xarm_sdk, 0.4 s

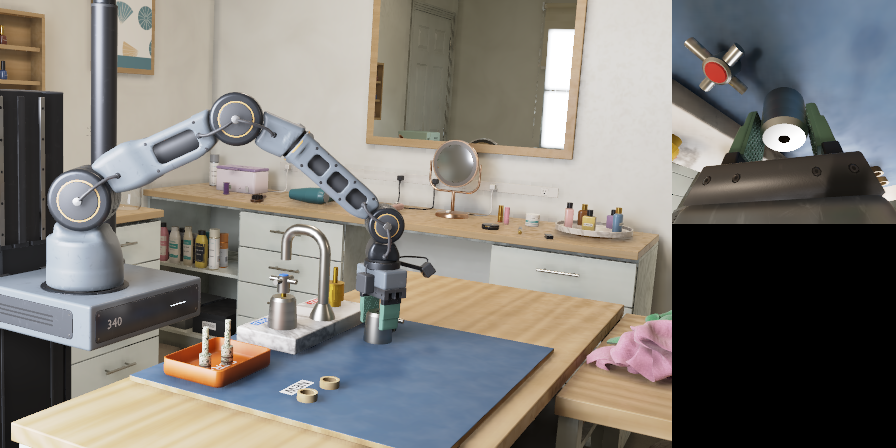R 525 306 52, 0 0 -100, 88 -47 0, 51. Base. Camera 1169 -1075 470, -47 87 -15, 87 48 5
arm.set_servo_cartesian([525.3, 306.5, 52.5, 179.9, -0.1, 61.7])
arm.set_gripper_position(463)
base.move(0.0, 0.0, 0.0)

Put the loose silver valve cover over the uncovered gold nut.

arm.set_servo_cartesian([496.8, 320.5, 100.8, 179.9, -0.1, 61.7])
arm.set_gripper_position(372)
